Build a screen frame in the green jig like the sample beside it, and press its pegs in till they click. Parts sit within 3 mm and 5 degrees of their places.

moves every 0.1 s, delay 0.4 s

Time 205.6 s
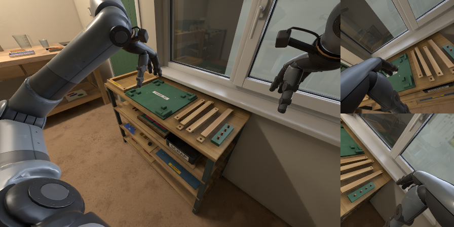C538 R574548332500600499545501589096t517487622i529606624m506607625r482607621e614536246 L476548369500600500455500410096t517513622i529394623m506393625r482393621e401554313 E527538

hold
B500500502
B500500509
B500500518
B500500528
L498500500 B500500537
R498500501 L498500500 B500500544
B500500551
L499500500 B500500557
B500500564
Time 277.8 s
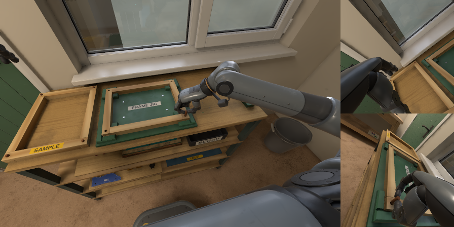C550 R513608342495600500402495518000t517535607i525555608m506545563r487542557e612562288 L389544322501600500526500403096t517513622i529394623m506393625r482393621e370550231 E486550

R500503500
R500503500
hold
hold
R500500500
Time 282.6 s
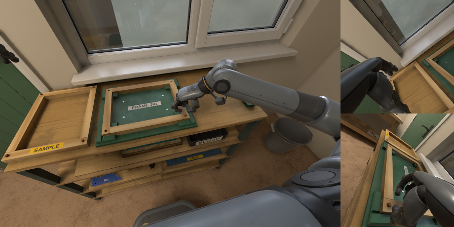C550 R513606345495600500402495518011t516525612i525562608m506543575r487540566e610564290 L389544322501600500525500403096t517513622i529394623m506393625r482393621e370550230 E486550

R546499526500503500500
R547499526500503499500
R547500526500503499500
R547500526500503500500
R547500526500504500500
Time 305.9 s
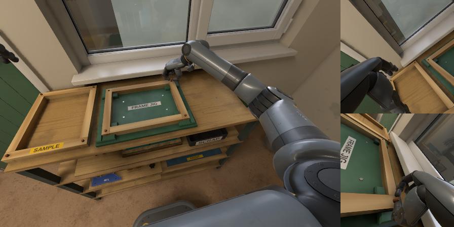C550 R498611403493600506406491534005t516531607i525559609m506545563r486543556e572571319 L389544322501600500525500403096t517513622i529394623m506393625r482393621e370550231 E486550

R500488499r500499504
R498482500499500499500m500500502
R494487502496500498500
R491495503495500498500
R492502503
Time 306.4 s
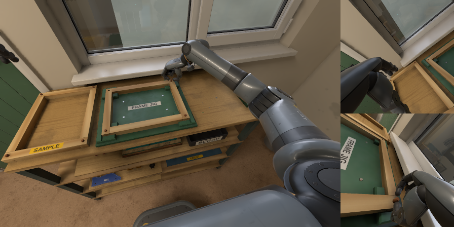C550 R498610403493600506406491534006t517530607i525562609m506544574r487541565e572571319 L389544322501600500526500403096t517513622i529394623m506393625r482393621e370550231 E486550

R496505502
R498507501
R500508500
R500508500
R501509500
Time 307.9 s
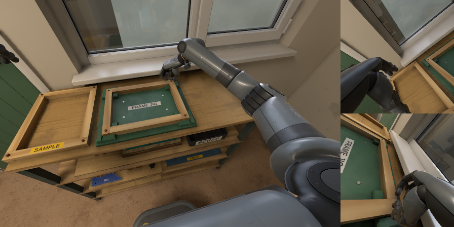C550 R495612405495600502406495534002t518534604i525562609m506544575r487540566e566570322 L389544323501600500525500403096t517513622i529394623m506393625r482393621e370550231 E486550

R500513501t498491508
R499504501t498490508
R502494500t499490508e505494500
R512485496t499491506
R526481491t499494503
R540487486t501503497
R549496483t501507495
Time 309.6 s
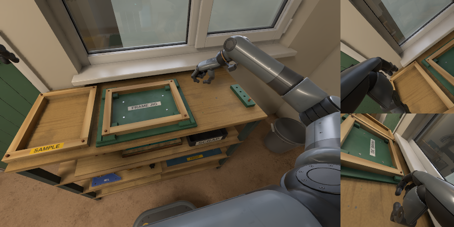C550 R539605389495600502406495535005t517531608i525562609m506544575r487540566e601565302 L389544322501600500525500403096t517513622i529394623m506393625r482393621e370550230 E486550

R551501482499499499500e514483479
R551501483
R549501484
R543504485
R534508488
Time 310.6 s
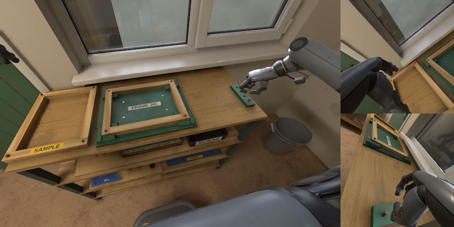C550 R591607372495600501406495534005t517531607i525562609m506544575r487540566e617553279 L389544322501600500525500403096t517513622i529394623m506393625r482393621e370550231 E486550

hold
hold
hold
R499504499
R500509499500501500500
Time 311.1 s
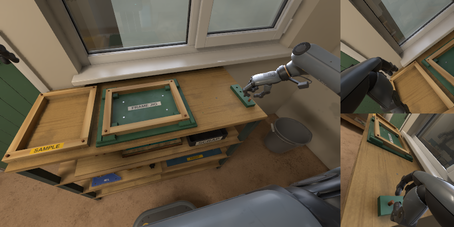C550 R595611371495600501406495534005t517531607i525562609m506544575r487540566e618555278 L389544322501600500525500403096t517513622i529394623m506393625r482393621e370550230 E486550

R500512500
R500513500
R500510500
R500506500t500502500i500497500
R500502500t500504500i499495500
hold
R500499500t500503500i499495500
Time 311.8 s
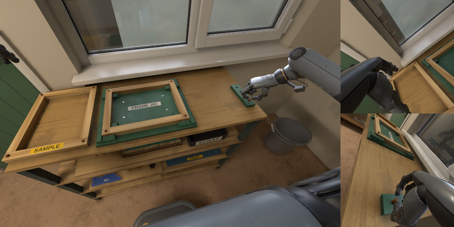C550 R595615371495600501406495535005t517531607i525562609m506544575r487540566e617557278 L389544322501600500526500403096t517513622i529394623m506393625r482393621e370550230 E486550

R500498500t500503500i499495500e500495501
Rt500499499i500499499
Rt501502498i500498497m500500498r500500499
Rt502505497i500496496m500500497r500500497
R500500500t501505498m500500497
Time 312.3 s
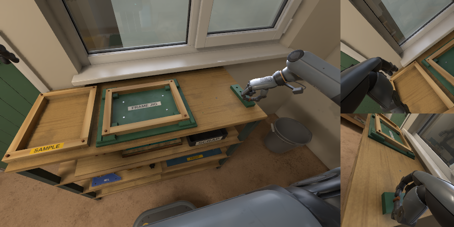C550 R595617371495600501406495535000t517534608i525557609m506544575r487540566e617558278 L389544322501600500526500403096t517513622i529394623m506393625r482393621e370550230 E486550

R500499500t501505498i500495498m500500497r500500497
R500494499m500500497r500500497
R500487499m500500497
R499478500t501505498m500500497r500500497
R496473500m500500497
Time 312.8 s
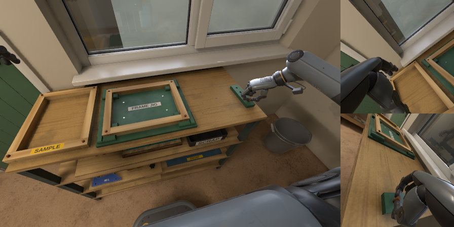C550 R595617371495600501406495535000t517535607i525556608m506544572r487540564e617557278 L389545322501600500526500403096t517513622i529394623m506393625r482393621e370550230 E486550

R481475501m500500497r500501497
R464481502
R452490504m500500497r500501498
R447497504500501500500e498499508
R445500504500502501500
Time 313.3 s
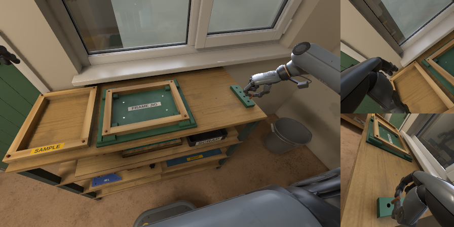C550 R594609371495600501406495535000t517535607i525555608m506544567r487540560e618553278 L389545322501600500526500403096t517513622i529394623m506393625r482393621e370550230 E486550

R445500504501502501500m500501499r500501499
R445500504501502500500
R445500504500502500500
R445500504500502501500
R445500505501502501500
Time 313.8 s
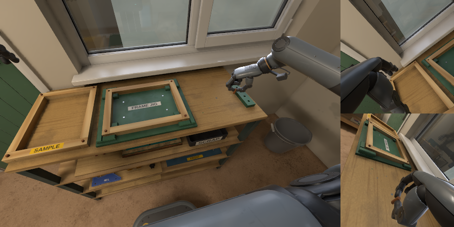C550 R569603372496600500407496536000t517535607i525555608m506544564r487541557e617551281 L389544322501600500525500403096t517513622i529394623m506393625r482393621e370550230 E486550

R446500504501502500500
R445499504500502500500
R445499504500502501500
R446500505501502501500
R446501504501502500500e473510525
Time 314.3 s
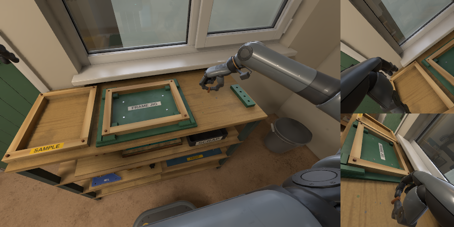C550 R540603375496600501408496539000t517535607i525555608m506545563r486542556e611559291 L389544322501600500526500403096t517513622i529394623m506393625r482393621e370550230 E486550

R446500504500503500500
R446499504
R445500504501502500500
R446500505501502500500
R446500505500502501500
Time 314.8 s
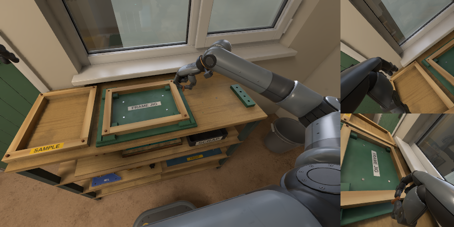C550 R510603377496600501410496543000t517535607i525555608m506545563r486542556e597566305 L389544322500600500526500403096t517513622i529394623m506393625r482393621e370550230 E486550

R446500504500502501500
R445500504501502500500
R446500505501502500500
R446500505501502501500
R446500505500502501500
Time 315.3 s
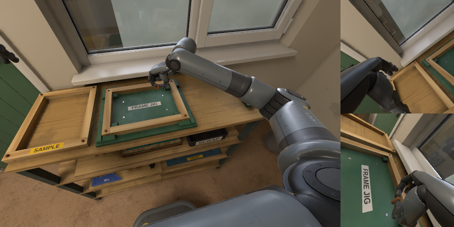C550 R480602379496600501411496546000t517535607i525555608m506545563r486542556e576570318 L389544322500600500526500403096t517513622i529394623m506393625r482393621e370550230 E486550

R446500504
R445500505501501500500
R447501505
R452501504
R460502504
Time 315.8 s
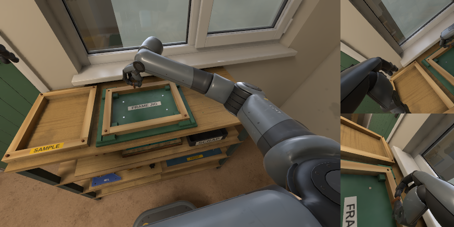C550 R450602381496600501413496549000t517535607i525555608m506545563r486542556e549569324 L389544322500600500526500403096t517513622i529394623m506393625r482393621e370550230 E486550

R472506503
R484510503
R494511503
R498508502
R500505501
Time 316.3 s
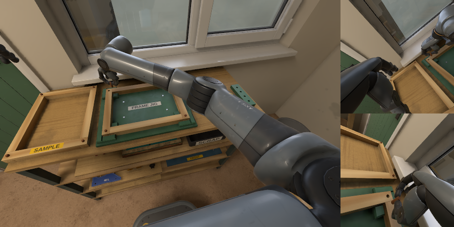C550 R423603383497600502413496550000t517535607i525555608m506545563r486542556e520562320 L389544322501600500526500403096t517513622i529394623m506393625r482393621e370550230 E486550

R500503500
hold
hold
hold
R501502499500500501500
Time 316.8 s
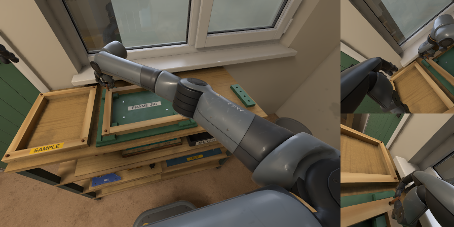C550 R418607383496600502413496550000t517535607i525555608m506545563r486542556e512560316 L389544322501600500526500403096t517513622i529394623m506393625r482393621e370550230 E486550

R500504498501500502500
R500504499
R501504500
R501503500
R500503500
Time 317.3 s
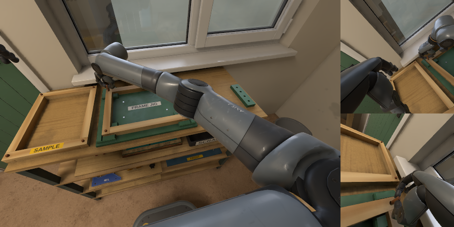C550 R418608383495600502413495550000t517535607i525555608m506545563r486542556e513561316 L389544322501600500525500403096t517513622i529394623m506393625r482393621e370550231 E486550

hold
hold
hold
R500501500
R500503500
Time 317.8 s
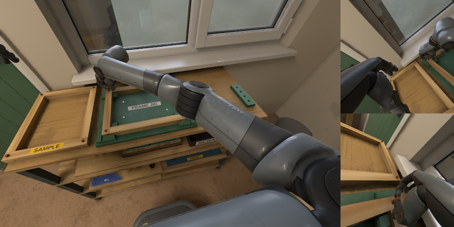C550 R418610383495600503413494550000t517535607i525555608m506545563r486542556e514563316 L389544322501600500525500403096t517513622i529394623m506393625r482393621e370550230 E486550

R500503500
R500502500501500499500i500496499
R500502499t500501500i500499500
R500502499500500500500t500499500i500501500
Rt500498500
Ri500502499
R500500500t500498500i500503500
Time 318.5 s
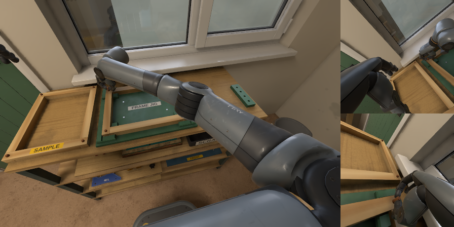C550 R418611383495600503413494550000t517535607i525555608m506545563r486542556e513563316 L389544322501600500525500403096t517513622i529394623m506393625r482393621e370550230 E486550

Rt500497500i500503500
Rt500498500i500504500m500499503r500499503
Ri500503500m500500506r500498506
Rm500501507r500498508
R500498500m500500506
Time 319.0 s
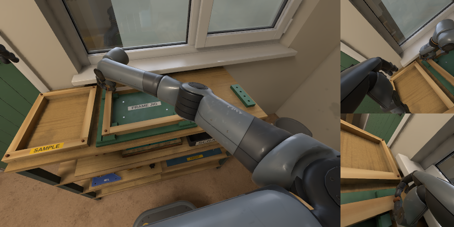C550 R418612383495600503413494550002t517532607i525558608m506545563r486542556e513564316 L389544322501600500526500403096t517513622i529394623m506393625r482393621e370550230 E486550

R500490500m500500505r500500504e504493503
R500482500t501500501m500499504
R496484503499500500500r500500502
R492493504498500499500
R491501503m500500501
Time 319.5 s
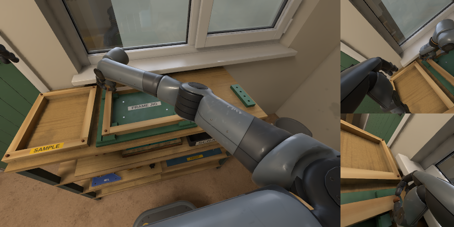C550 R418611383495600503413494550006t517530607i525562608m506545570r487540564e513564316 L389544322501600500526500403096t517513622i529394623m506393625r482393621e370550230 E486550

R493505501
R497507500e479490487
R500507501e488492490
R501507502e498497497
R501509500e504501504
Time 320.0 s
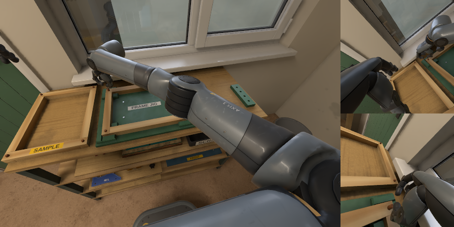C550 R416606384496600502413496550006t517530608i525562608m506544574r487540567e505556312 L389544322501600500526500403096t517513622i529394623m506393625r482393621e370550231 E486550

R502511500e506503504
R503513500t499498501e504505504
R502515500e507507503
R501516500t498496503
R501516501t498495504
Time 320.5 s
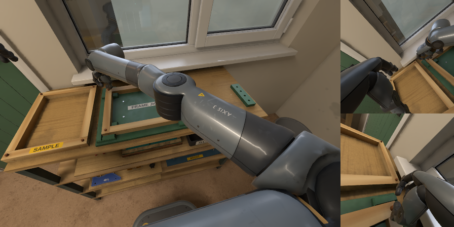C550 R415609385496600502413495550004t518532607i525562608m506544575r487540567e500553309 L389543322501600500526500403096t517513622i529394623m506393625r482393621e370549231 E486550

R501516501e495506493
R501516501t498494506e495506493
Rt498492507
Rt498491508
hold
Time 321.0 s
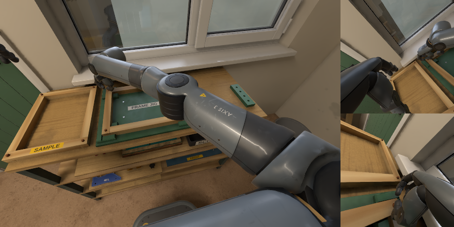C550 R415612385496600502414495550002t518534604i525562608m506544575r487540567e501554311 L389544323500600500525500403096t517513622i529394623m506393625r482393621e369550231 E486550

R500514501t497490509
R499507501t497489509e495501495
R497496502t497484508i500504500e505497503
R497481502t497477506i501510500e517490513
R501467501t499475501i501514501e523482520
